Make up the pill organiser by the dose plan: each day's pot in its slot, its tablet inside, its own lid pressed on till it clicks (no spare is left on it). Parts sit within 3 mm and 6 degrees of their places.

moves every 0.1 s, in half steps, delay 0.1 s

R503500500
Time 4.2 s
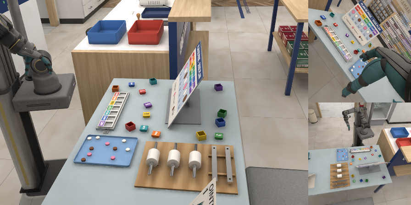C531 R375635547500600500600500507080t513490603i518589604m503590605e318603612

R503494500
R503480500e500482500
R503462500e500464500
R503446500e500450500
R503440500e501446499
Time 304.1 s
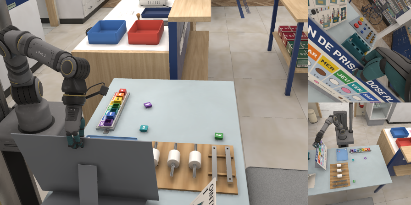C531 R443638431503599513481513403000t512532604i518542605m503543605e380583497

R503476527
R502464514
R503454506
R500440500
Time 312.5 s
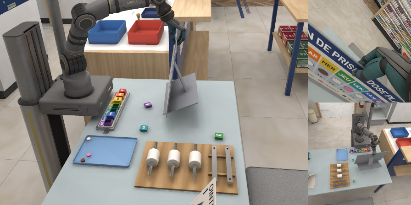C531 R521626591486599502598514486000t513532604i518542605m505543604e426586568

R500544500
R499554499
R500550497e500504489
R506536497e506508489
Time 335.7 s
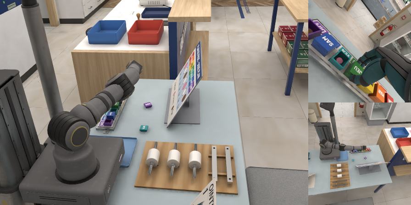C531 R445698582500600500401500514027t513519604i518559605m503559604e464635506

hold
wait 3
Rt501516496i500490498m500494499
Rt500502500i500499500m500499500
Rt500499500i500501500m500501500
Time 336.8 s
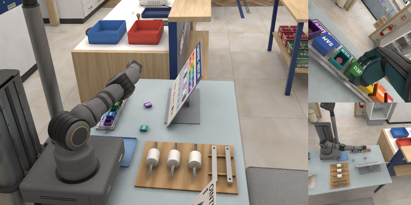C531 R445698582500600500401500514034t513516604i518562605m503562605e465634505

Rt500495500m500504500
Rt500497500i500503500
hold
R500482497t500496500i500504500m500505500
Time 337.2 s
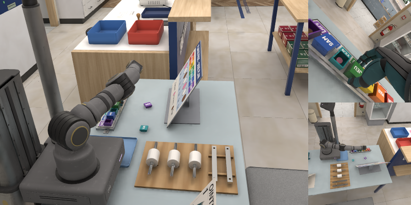C531 R445698582500600500401500514042t512512604i518566605m503566605e465634505

R500448497t500495500i500505500m500506500
R500412497i500505500
R497384497
R493380498500512500500
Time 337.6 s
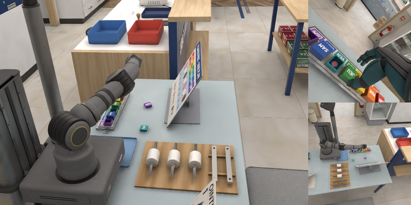C531 R445686582500600500401500514052t512507604i518571605m503572605e465628504

R492396500500534500500
R490420498500556500500
R490440498500572500500
R490452498500580500500
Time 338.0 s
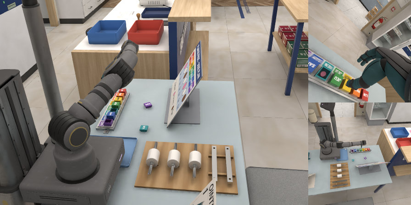C531 R443670583501600500409500541052t512507604i518572605m503572605e467614496

R490460498501584501500
R493468493501584501500
R502474485501584501500
R512480475500584500500
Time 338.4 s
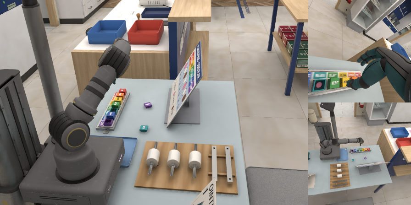C531 R441664582501600500441500581052t512507604i518572605m503572605e463599486

R523488468500584500500
R530494462500584500500
R534498460500584500500
R537500458500586500500
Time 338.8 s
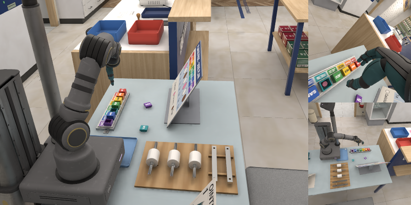C531 R446663576501600500489501599052t512507604i518572605m503572605e449586478

R540502455500586500500
R545504451500584500500
R550508448501584499500
R556510443501584499500
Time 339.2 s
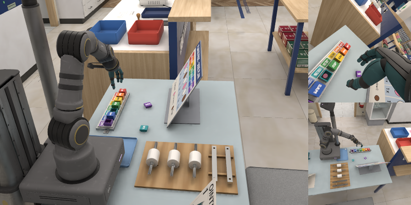C531 R453664568499600500540500592052t512507604i518572605m503572605e436581473

R559514440500586497500
R564516436499586499500
R566518436499586499500
R566518436499586499500
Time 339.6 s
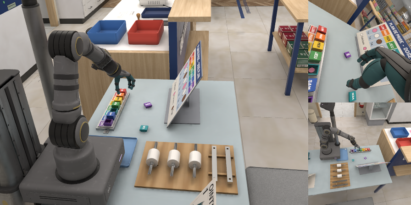C531 R464667557499600501580500560052t512507604i518572605m503572605e433580472

R562520437497586497500
R556520443497584497500
R547520451496584498500
R543530458497576500500
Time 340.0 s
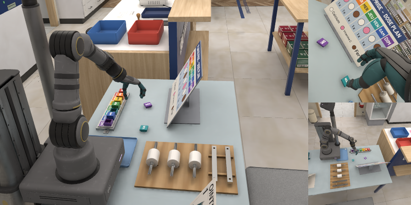C531 R473670547500600501599500512052t512507604i518572605m503572605e433582476

R543548455499558499500
R540568458499538499500
R531584466
R518578481
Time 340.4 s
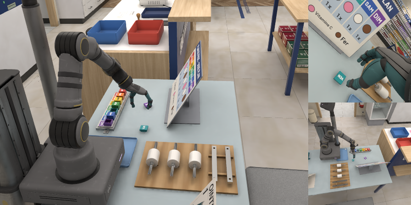C531 R480681541500600500599500483052t512507604i518572605m503572605e435586483

R507550490
hold
hold
hold
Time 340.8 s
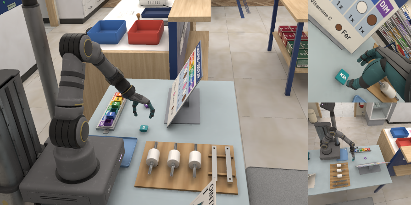C531 R481688540500600500599500483052t512507604i518572605m503572605e436588486

hold
hold
hold
R503500497
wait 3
R500524500
R500548500t500502500i500498500m500497500
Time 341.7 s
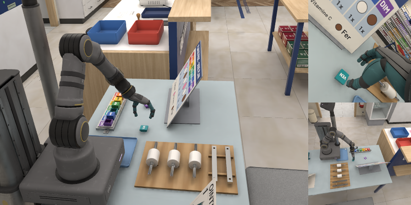C531 R481688540500600500599500483052t512507604i518572605m503572605e436588487

R500568500t501508500i500495500m500498500
R500570497503500500500t500502500i500498500
R500562497m500499500
R500548497
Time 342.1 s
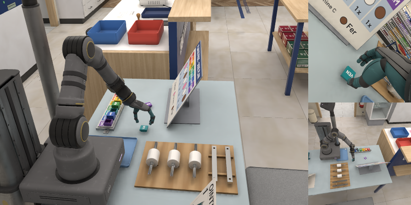C531 R481699540500600500599500483046t513511604i518569605m503570605e437594494

R501528499t500499500
R501512499500500500500
hold
Rt500503500i500497500m500497500
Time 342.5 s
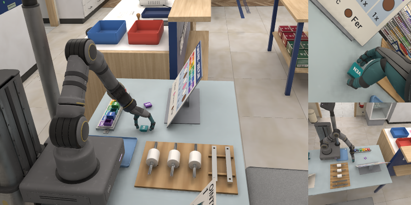C531 R481704540500600500599500483047t513509604i518569605m503570605e437596496

Rt500508500i500491500m500491500
Rt500512500i500488500m500488500
Rt500511500i500489500m500489500
Rt500506499i500496499m500498499
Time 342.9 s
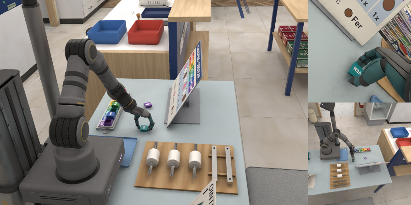C531 R481704540500600500599500483030t513517605i518560605m503560606e437596496

Rt501516496i499491498m500497498
Rt503527491i499485495m501493497
Rt503528490i499483495m501491497
Rt503528490i499480494m501489497
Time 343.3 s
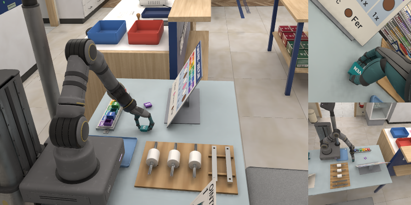C531 R481704540500600500599500483028t513520604i518560605m504561605e437596496

hold
hold
hold
hold
R500466497
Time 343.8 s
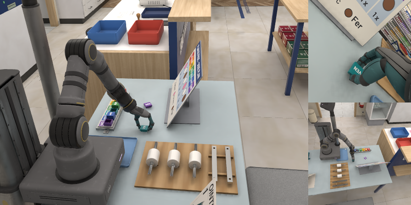C531 R481704540500600500599500483028t513519604i517560605m504560605e437596496

R501428499
R500392500
R497374503
R491368508
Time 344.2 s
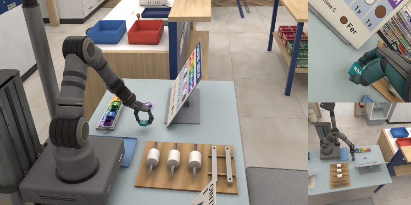C531 R481692540500600501599500483028t513519604i517560605m504560605e436588487

R485366514
R478368520
R471372527500498500500
R466386531500482500500
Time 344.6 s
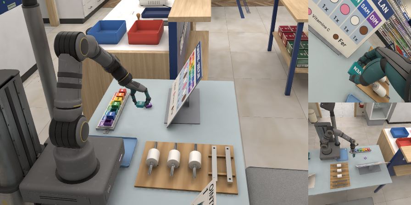C531 R478668543500600501599500483028t513519604i517560605m504560605e434583477

R465402535499462501500
R463420537499440501500
R462430538500426500500
R460436539500420500500
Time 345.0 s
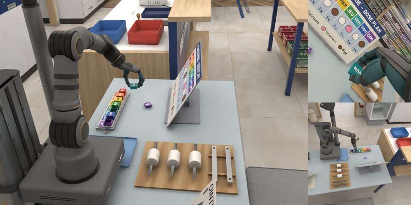C531 R471651550500600500600500508028t513519604i517560605m504560605e432580470

R456438543500416500500
R450442549500416500500
R444444554501416501500
R441450557501416501500
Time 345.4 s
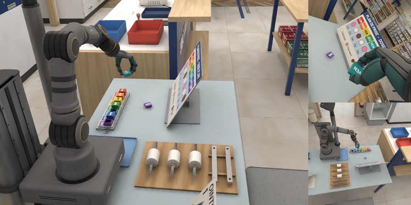C531 R463641558500600499583500556028t513519604i517560605m504560605e431578465

R442454558501416501500
R444460554501416499500
R448466550501416501500
R453474543501414501500
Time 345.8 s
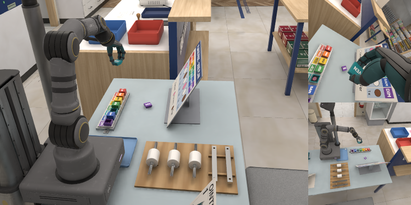C531 R452633569500600499545500590028t513519604i517560605m504560605e432579467

R459482538501414501500
R462490532501416501500
R465498527501416501500
R472508520500416503500
